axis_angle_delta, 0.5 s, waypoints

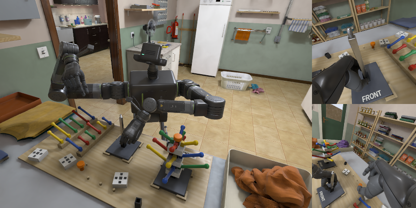R 361 -327 313, 25 34 -91, 96 0 27, 22, tips 15 21 124, 15 73 126, 6 44 75, -10 40 66, -22 39 60. L 410 -175 63, -20 -38 -90, -89 46 0, 5, tips 15 -33 124, 16 -62 125, 7 -44 63, -10 -41 58, -20 -38 54. Base. Camera 1051 -99 644, -86 11 -50, 11 99 2

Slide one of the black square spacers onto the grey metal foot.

right position: 0.0 0.0 0.0; gripper: 4.8; thumb: 0.0 -1.7 0.0; index: 0.0 1.7 0.0; middle: 0.0 0.0 0.0; ring: 0.0 0.0 -0.1; little: 0.1 0.0 -0.1
left position: 0.1 0.0 0.0; rotation: 0.86 0.47 0.19 0.1; gripper: 1.0; thumb: 0.0 0.4 0.0; index: 0.0 -0.3 0.0; middle: 0.0 0.0 0.0; ring: 0.0 0.0 -0.1; little: 0.1 0.0 0.0
base: 0.0 0.0 0.0
